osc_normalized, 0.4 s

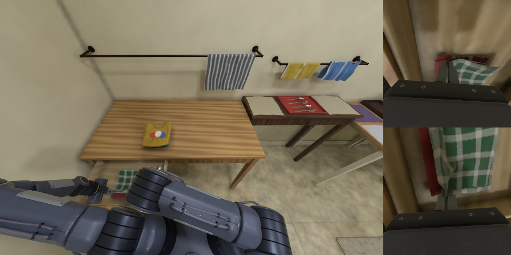R 282 242 747, 14 20 -97, 99 -3 13, 4. L 266 498 749, 14 -18 -98, 99 2 13, 4. Base. Head 0 49. Camera 50 4 1597, 66 0 -75, 0 -100 0

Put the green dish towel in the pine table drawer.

[-0.018, -0.002, -0.022, 0.000, 0.000, 0.000, 1.00, -0.025, -0.001, -0.036, 0.000, 0.000, 0.000, 0.90, 0.000, 0.000, 0.000, 0.000, 0.000]
